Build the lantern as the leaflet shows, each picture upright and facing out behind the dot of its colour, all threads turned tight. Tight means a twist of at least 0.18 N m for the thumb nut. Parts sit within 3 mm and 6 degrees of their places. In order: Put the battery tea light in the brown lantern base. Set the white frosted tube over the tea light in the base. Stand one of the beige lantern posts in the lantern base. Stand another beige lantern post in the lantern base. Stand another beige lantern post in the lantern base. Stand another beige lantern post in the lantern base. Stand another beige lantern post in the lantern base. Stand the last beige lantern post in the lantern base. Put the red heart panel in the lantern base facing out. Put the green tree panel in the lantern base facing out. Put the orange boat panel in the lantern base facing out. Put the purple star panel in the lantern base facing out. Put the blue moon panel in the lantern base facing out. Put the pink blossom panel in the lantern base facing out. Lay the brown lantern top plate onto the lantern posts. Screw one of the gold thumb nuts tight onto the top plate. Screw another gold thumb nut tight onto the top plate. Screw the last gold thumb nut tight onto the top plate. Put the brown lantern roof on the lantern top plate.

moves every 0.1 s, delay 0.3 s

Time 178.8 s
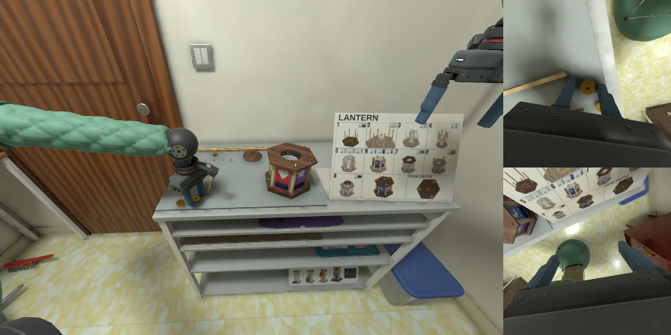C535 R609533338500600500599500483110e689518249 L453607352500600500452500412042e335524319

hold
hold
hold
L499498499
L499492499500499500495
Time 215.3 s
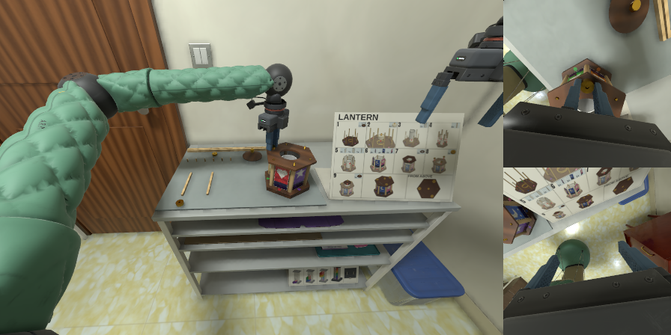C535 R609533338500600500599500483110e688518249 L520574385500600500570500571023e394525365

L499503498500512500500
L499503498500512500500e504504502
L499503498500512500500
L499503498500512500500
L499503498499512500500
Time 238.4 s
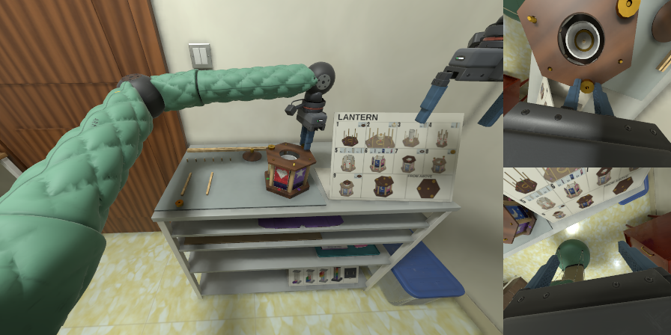C535 R608533338500600500599500483110e687517249 L549573385500600500503500600024e423527373

L499500499501555500504e505513503
L499500499500553500500
L499500499500554500500e506513503
L499500499500553500500
L499500499500553500500e505511502
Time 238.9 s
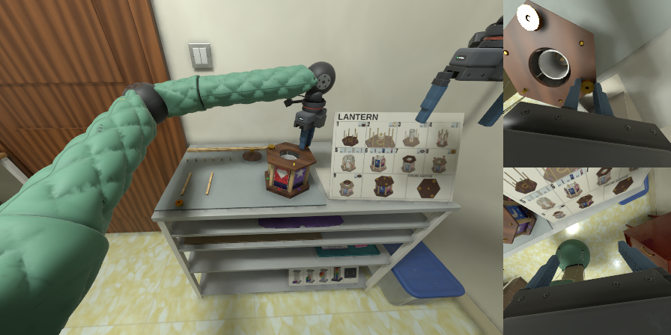C535 R608533338500600500599500483110e687517249 L549573385500600500587500548024e424533374

L499500499500553500500
L498500499500553500500e505511502
L498500499500552500500
L498500499500550500500e505511502
L498500499500532500500
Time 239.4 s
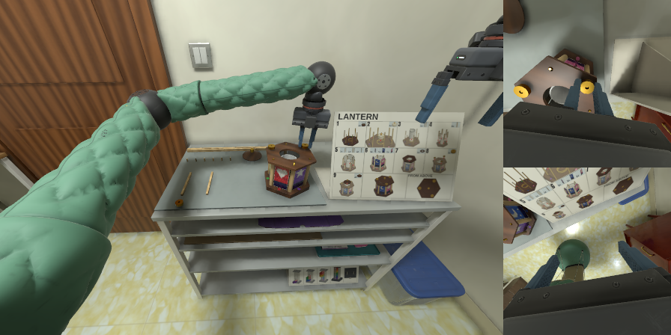C535 R608532338500600500599500483110e687517249 L549573385500600500582500443024e424537375

L498500499500513500500
hold
hold
hold
L499500499
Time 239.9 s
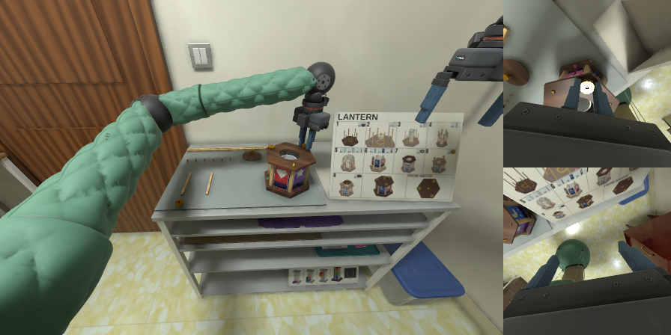C535 R608532338500600500599500483110e687517249 L549573385500600500554500416024e425539375

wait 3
L498499499500500500510
L498499499500496500500
L498499499500477500500e503498500
L498498499500457500500
L499498499500448500500e504495500
L499498499500447500500
L499498499500448500500e504495500
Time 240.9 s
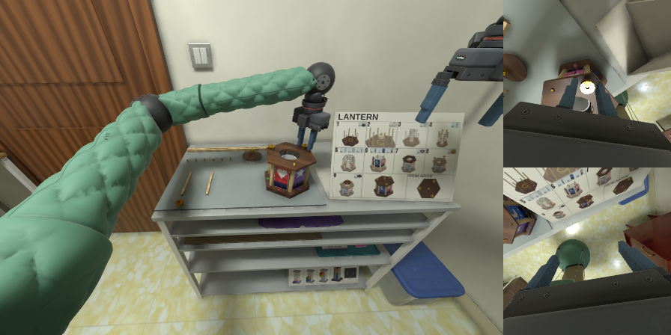C535 R608532338500600500599500483110e687517249 L549573385500600500572500431034e424538375

L499499499500448500500
L499498499500447500500e502493499
L499498499500446500500
L499498499500446500500
L499499499500445500500e502493499
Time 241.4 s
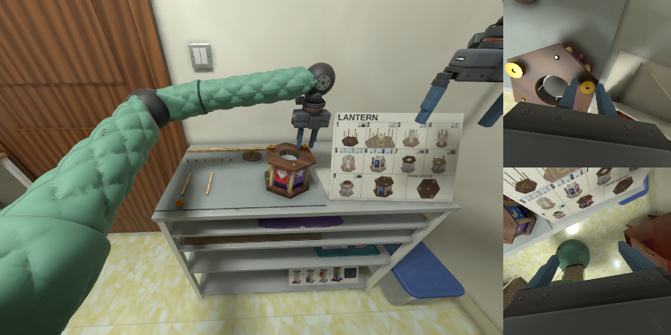C535 R608533338500600500599500483110e687518249 L549574385500600500597500523034e424533374

L499499500500446500500
L499498499500446500500
L499499499500444500500e503492499
L499498499500444500500
L499497499500444500500e503490498
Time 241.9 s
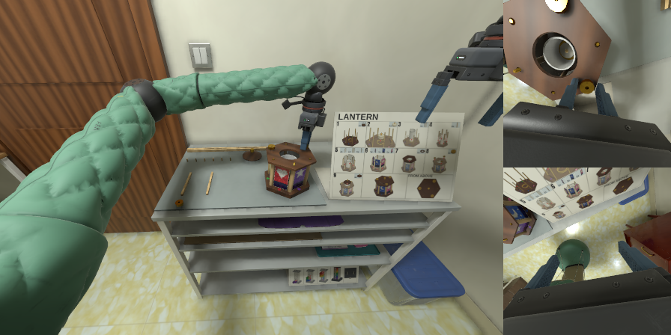C535 R608532338500600500599500483110e687517249 L549573385500600500530500595034e424528373

L499499499500444500500
L499498499500444500500e503491498
L499498499500445500500
L498498499500444500500e503490498
L499499499500444500500
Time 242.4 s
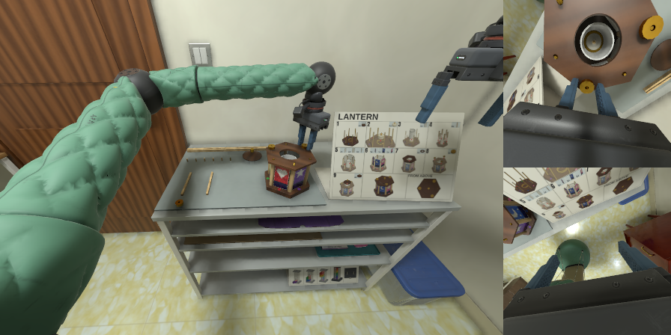C535 R608532338500600500599500483110e687517249 L549573385499600500432500573034e423521371

L499498499501445500500e503488497
L499499499500445500500
L499498499500445499500e505488497
L499499500500444500500
L499498499500445500500e506487496
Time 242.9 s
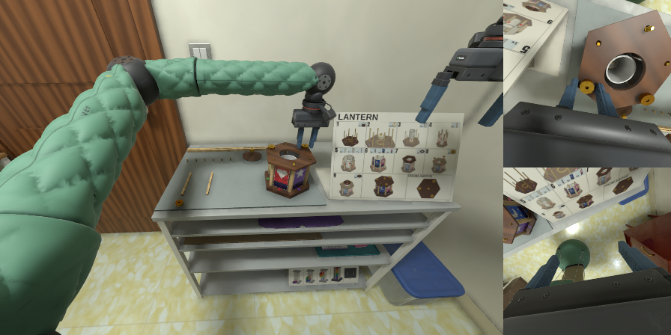C535 R608532338500600500599500483110e687517249 L549573385500600500403500476034e424513369

L499498499500454500500
L499498499501478500500
hold
hold
hold
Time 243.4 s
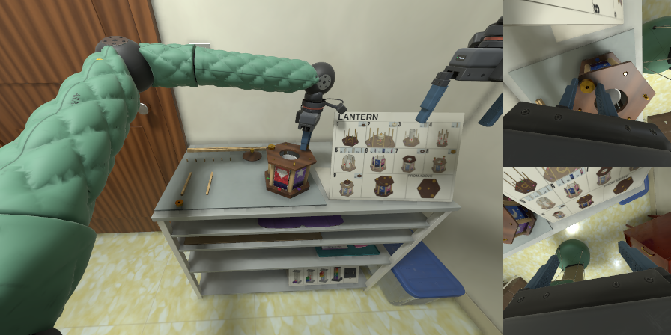C535 R608532338500600500599500483110e687517249 L549573385500600500462500407034e424506367

L499498499500500499495
L500497498
L500497498500500500495
L499498499500504500495
L499499500500523500500
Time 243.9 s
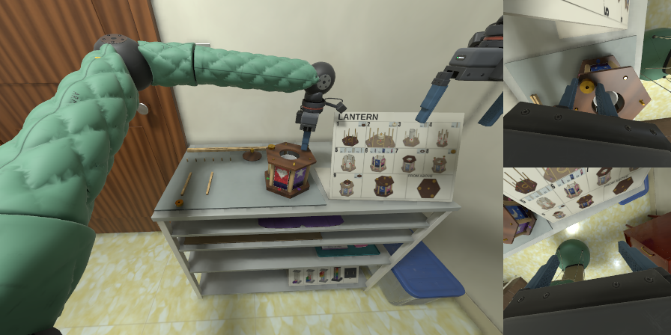C535 R608532338500600500599500483110e687517249 L549573385500600500462500407029e424506367

L499499499500544500495e503518507
L499499499500553500495
L499500499500556500500e504520507
L499500499500556500495
L499500499500556500504e505520507
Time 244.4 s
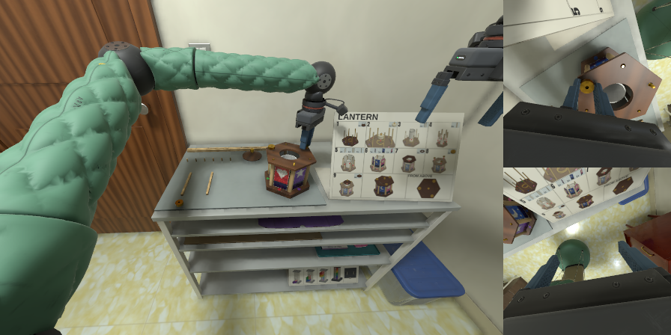C535 R608532338500600500599500483110e687517249 L549573385500600500419500441026e424511369

L499500499500556500500
L499500499500556500500e505519506
L500500499500555500500e505517505
L500500499500556500500
L500500499500556500500e506518505
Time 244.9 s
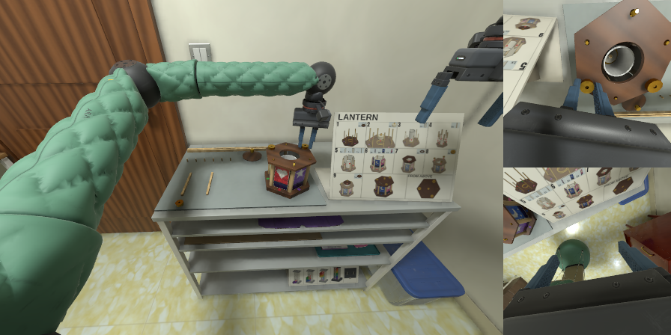C535 R608533338500600500599500483110e687517249 L549573385499600500414500551025e424520371

L500500499499555500500e505515504
L500500499499556500500
L500500499500556499500e505516504
L500500498500555499500
L500500498500556499500e505513503
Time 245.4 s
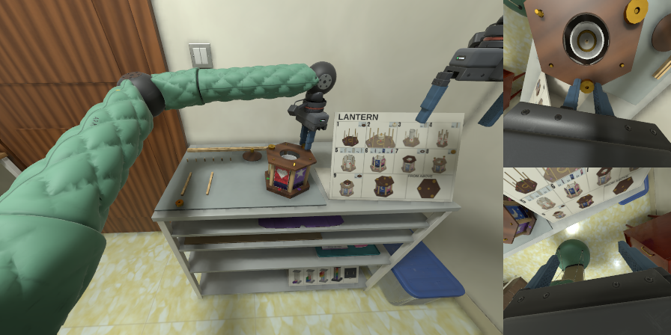C535 R608532338500600500599500483110e688517249 L549573385499600500492500600025e424527373

L500500498500556500500
L500500498500554500500
L500500498500554500500e505514503
L500501498499553500500
L500501498499553500500e504510502
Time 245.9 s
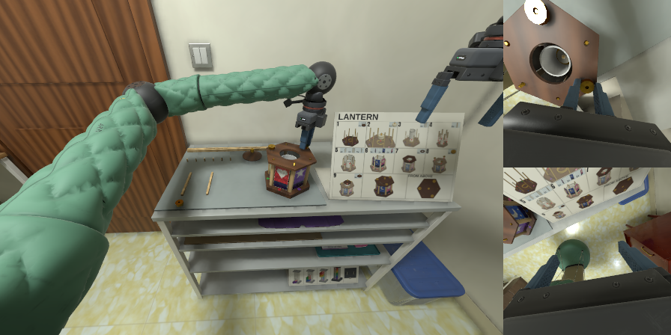C535 R608532337500600500599500483110e688517249 L549573385499600501588500548025e425532374

L500501498500552499500
L500500498500552499500
L500500498500553500500e505511502
L500501498500554500500
L500501498500542500500
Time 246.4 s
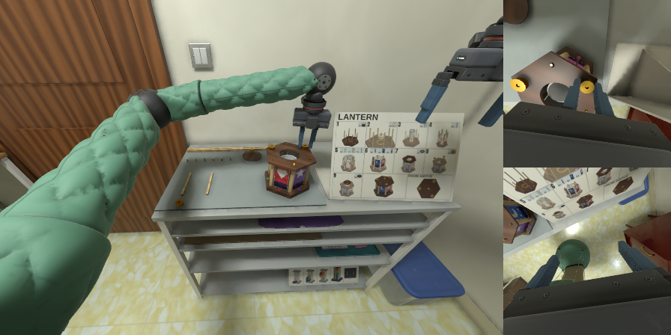C535 R608532338500600500599500483110e688517249 L550573385500600501592500462025e425537375

L500500498499522500500
hold
hold
hold
L499500498
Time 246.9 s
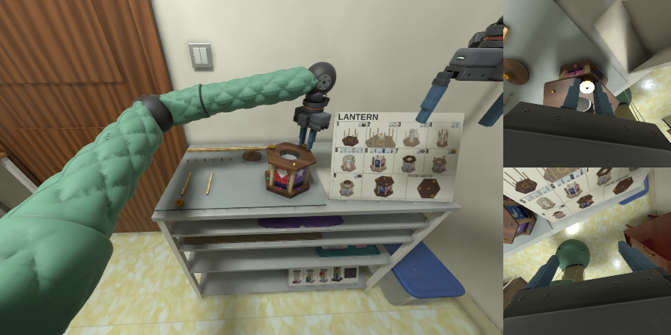C535 R608532338500600500599500483110e687517249 L550573385500600500554500416025e425539375

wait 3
L499500498500500500510
L499499498500496500508
L499499498500477499500e502499500
L499499498500457499500
L499498499500448500500e503496500
L499498499500446500500
L499498499500448500500e504495500
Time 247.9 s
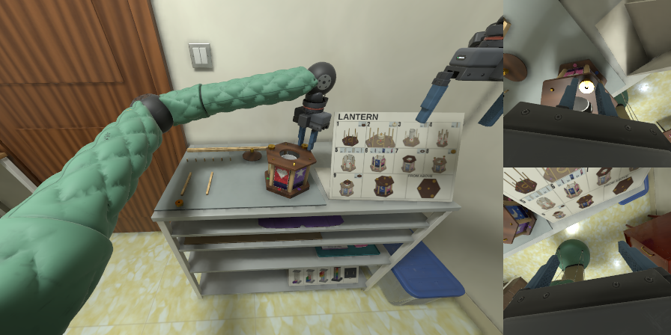C535 R608532337500600500599500483110e687517249 L549573385500600501578500438033e425538375

L499499499500447500500e502492499
L499499500500446500500
L499499499500444500500
L499498499500445500500e502493499
L499498499500445500500
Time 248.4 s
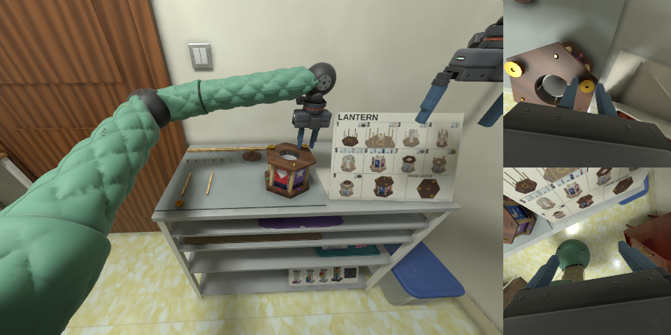C535 R608533338500600500599500483110e687517249 L549573385499600500597500524033e425533374

L499498499500444500500
L499499499500445500500e503493499
L499499499500445500500
L499498499501444500500e503492499
L499498499501444500500
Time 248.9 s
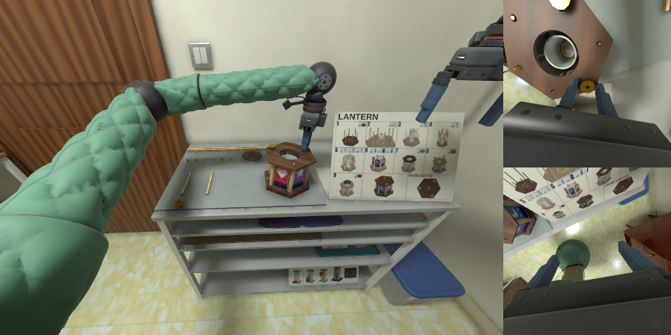C535 R608532338500600500599500483110e687517249 L550573385499600500528501596033e424528373

L499498499500446499500e503490498
L498499499500445499500
L498498499500445500500
L499498499500444500500e504491498
L499499499500444500500
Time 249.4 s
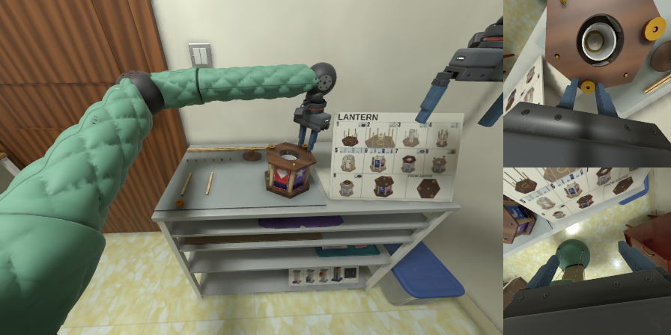C535 R608532338500600500599500483110e687517249 L549573385500600500423500564033e423521371

L499498499500444499500e504488497
L499499500500445499500
L499497499500444500500e505487497
L499499499500445500500
L500498499500445500500e506487496
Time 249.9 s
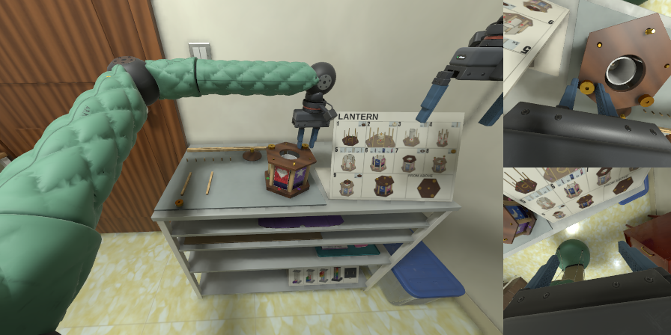C535 R608532338500600500599500483110e687517249 L549573385500600500407500464033e423514369

L499499499500457500500
L499498500501479500500
hold
hold
L498498499500500499495
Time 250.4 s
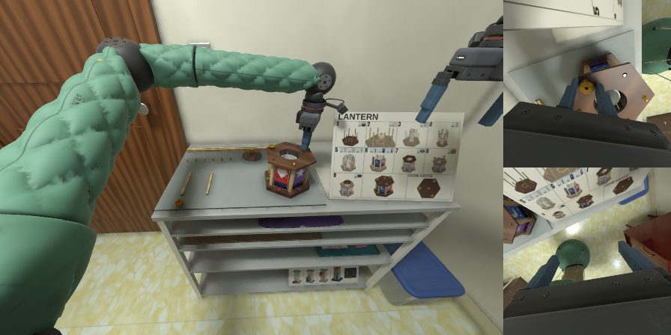C535 R608532338500600500599500483110e687517249 L550573385500600500462500408033e424506367

hold
L499498499500500500495
L499498499500504500495
L499499499500524500495
L499499500500545500500e504518507
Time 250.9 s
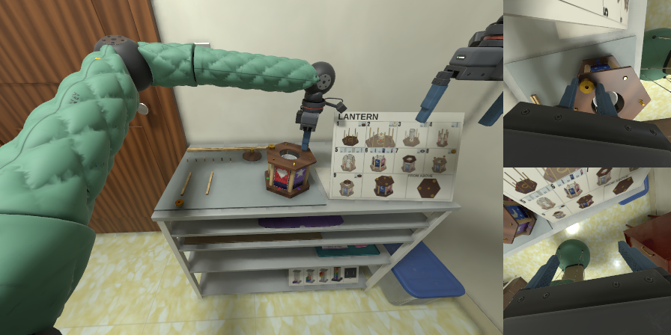C535 R608532338500600500599500483110e687517249 L549573385501600500462500407028e424507367

L499499499500554500495
L499499499500556500500e504519507
L499499499500555500500
L499499499500554500495
L498499499500555500500e505518506
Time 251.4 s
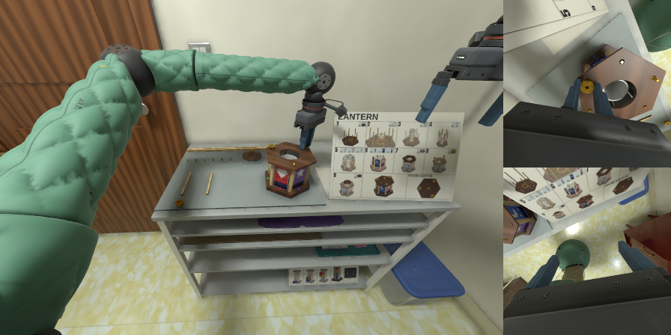C535 R608532338500600500599500483110e687517249 L549573385500600500408500461024e423513369

L498499499500556500504
L498499499500555500500e505517505
L498499499500556500500
L498499499500556500500e506515504
L498499499500554500500
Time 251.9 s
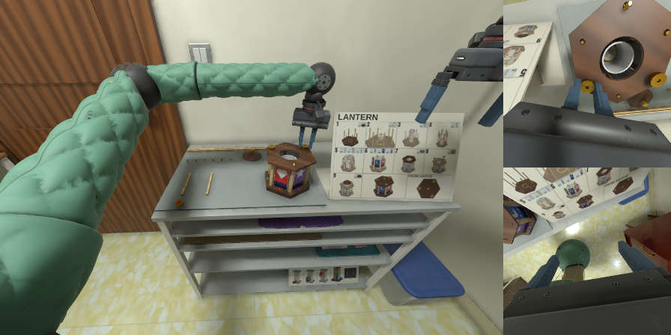C535 R608533338500600500599500483110e687517249 L549573385500600500420500560024e423522372

L498499499500555500500e506514504
L498499499500556501500
L498500499500555501500e505512503
L498500499500556500500
L498500499500556500500
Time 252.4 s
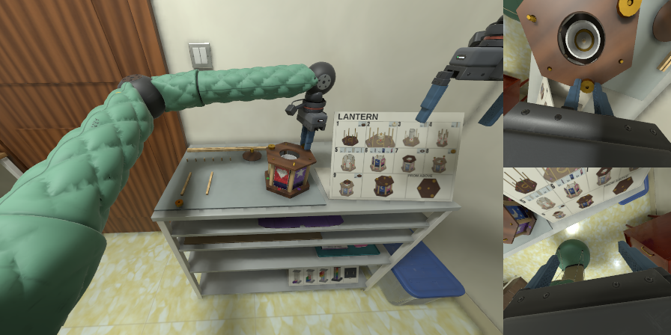C535 R608533338500600500599500483110e687517249 L549574385500600500512500599024e424528373

L498500499500556500500e506513503
L499500499500555500500
L499500499500554500500e505510502
L499500499500554500500
L499500499500552500500
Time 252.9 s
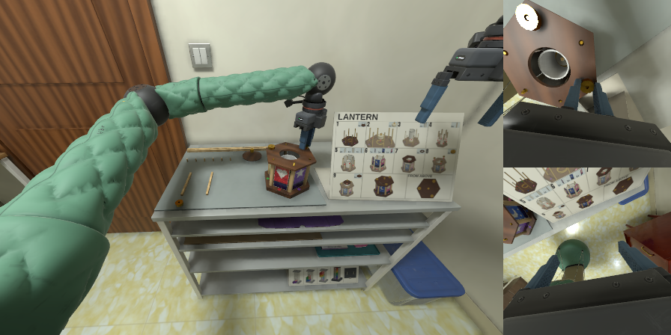C535 R608533338500600500599500483110e687517249 L549574385500600500592500538024e424534374

L499500499500552500500e504510502
L499500499500554500500
L499500499500554500500
L499500499500540500500e503507501
L499500499500520500500
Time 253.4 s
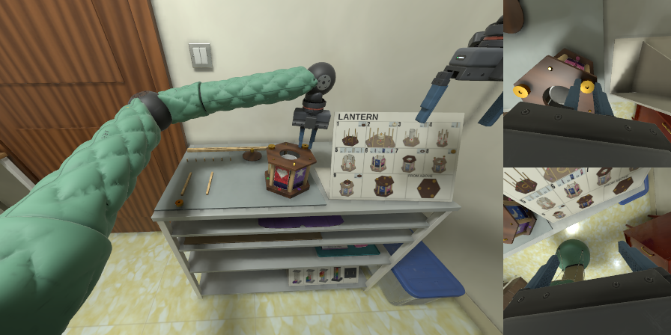C535 R608533338500600500599500483110e687517249 L549574385500600500581500441024e425538375

hold
hold
L499500499500500500510
L499499499500496500500
L499499499500477500500
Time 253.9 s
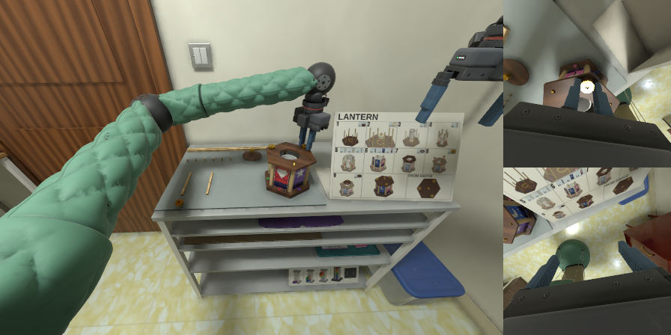C535 R608532338500600500599500483110e687517249 L549573385500600500554500416024e425539375

L499498499500457500500
L499498499500449500500e503496500
L499498499500446500500
L498498499501447500500e501493499
L498499499501447500500
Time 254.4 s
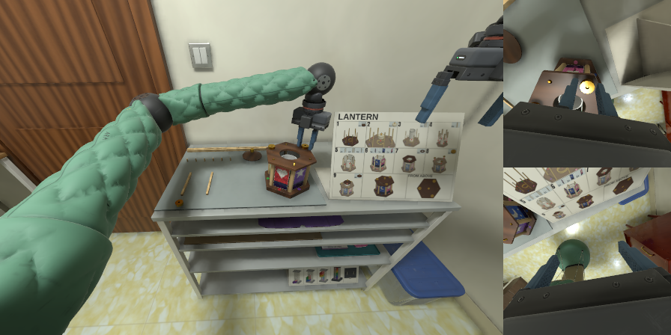C535 R608532337500600500599500483110e687517249 L549574385500600500589500455034e425537375

L499498499500447500500e504496500
L500498499500447499500
L499498499500447500500e502492499
L498499499500445500500
L499498499500444500500
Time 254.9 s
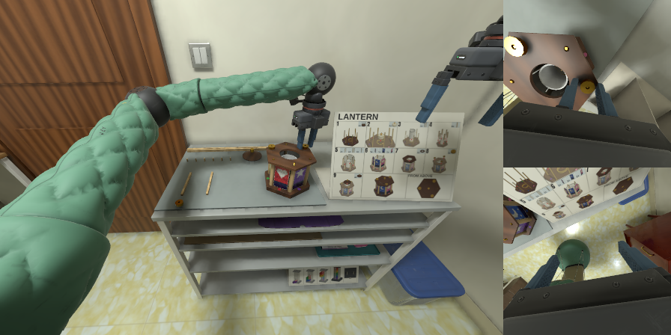C535 R608533338500600500599500483110e687517249 L549574385500600500580500560034e424533374

L499499499500445500500e504492499
L499498499500445500500
L499498499500444500500
L499499499500445500500e503493499
L499498499500445500500
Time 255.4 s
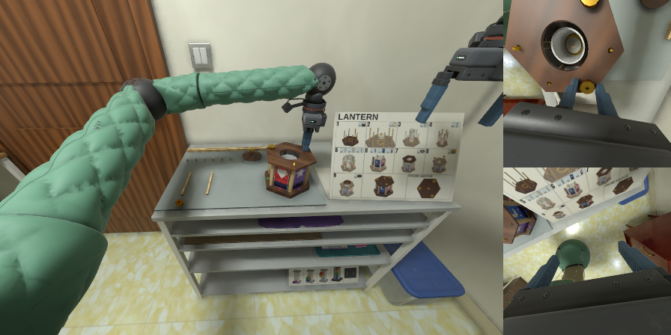C535 R608532338500600500599500483110e687517249 L549574385499600500498500600034e424527373

L499498499500444500500e503491498
L499499499500444500500
L499498499501445499500e503490498
L499499499500445500500
L499498499500445500500e504490498
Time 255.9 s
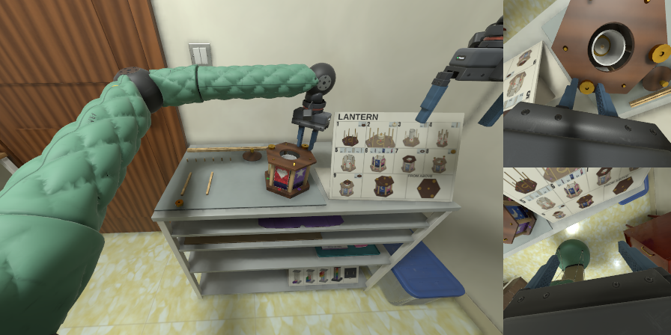C535 R608532338500600500599500483110e687517249 L549573385499600499412500548034e424521371

L499499499500444500500
L499498499500445499500e504489497
L499498499500444499500
L499498499500444500500e506486496
L499498499500456500500
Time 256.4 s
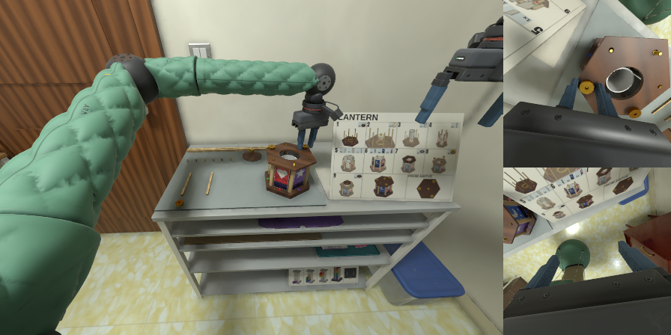C535 R608533338500600500599500483110e687517249 L549574385500600499415500448034e423513369

L499498500501478500500
L498498500500494500500
hold
L499499499
hold
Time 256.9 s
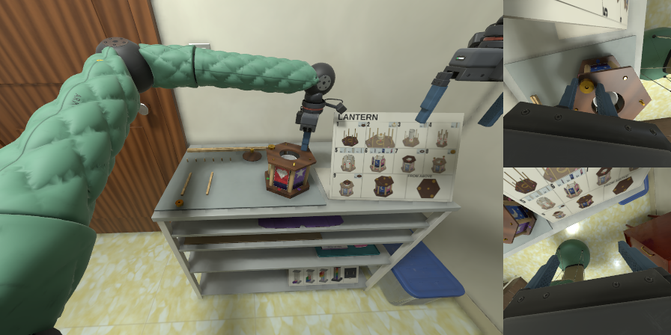C535 R608533338500600500599500483110e687517249 L549574385500600500462500407034e424507367

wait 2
L499498499501500500495
hold
L499498499500500500495
L499499499500503500500
L499499499500522500495
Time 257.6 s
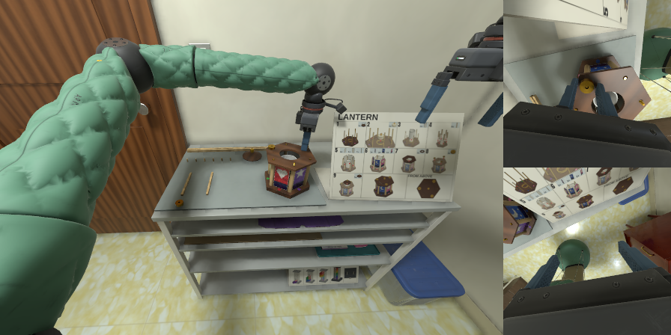C535 R608533338500600500599500483110e687517249 L549574385500600500462500408029e424507367

L499499499500543500500e504516506
L499499499500552500495
L499499499500554500504
L499499499500553500500e503518506
L499499499500553500500
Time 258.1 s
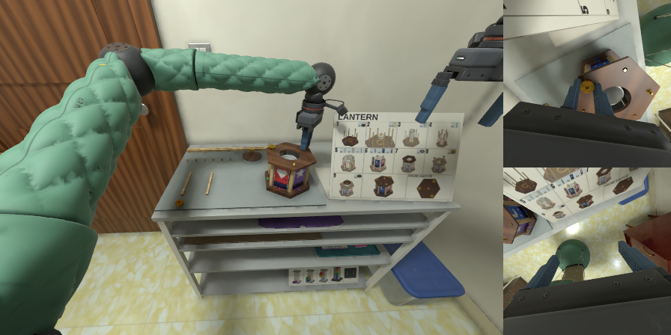C535 R608532338500600500599500483110e687517249 L549573385500600500426500432025e424512369

L499500499500554500500
L499500499500553500500e503517505
L499500499499553500500
L499500499500553500500
L498500499500554500500e503515504
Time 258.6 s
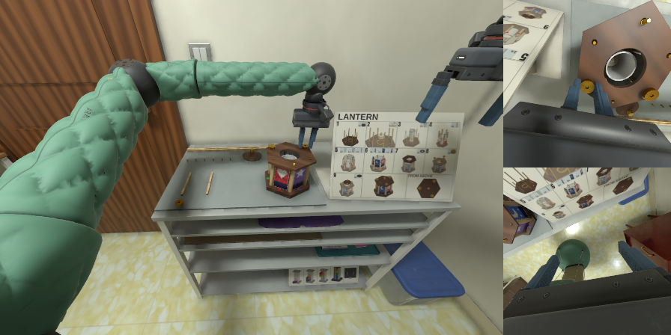C535 R608532338500600500599500483110e687517249 L550573385500600500404500528025e423520371

L498500499500554500500
L499500499500553500500
L499500499500553500500e506515504
L499500499500554500500
L499501499500553500500e505513503
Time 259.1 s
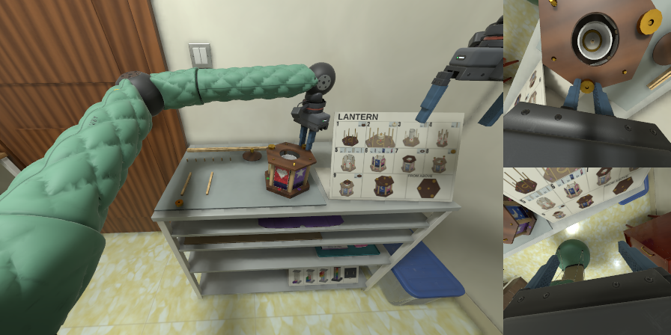C535 R608532338500600500599500483110e687517249 L549573385500600500473500596025e424527373

L499501499500554500500
L499500499500550500500
L499500499500531500500e505508502
L499500499500510500504
L499500499500502500500
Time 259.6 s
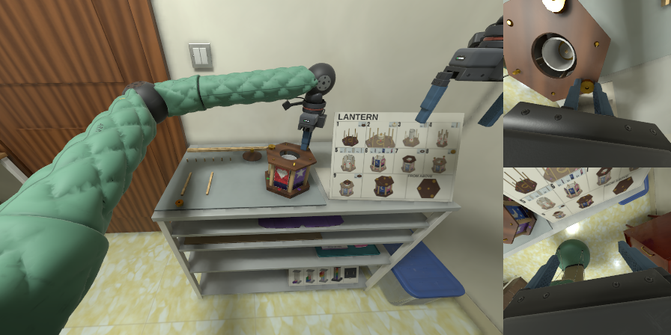C535 R608532338500600500599500483110e687517249 L549574385500600500574500568024e424533374

hold
hold
hold
L499502499500505500490
L499503499500510500500
L499503499500511500500
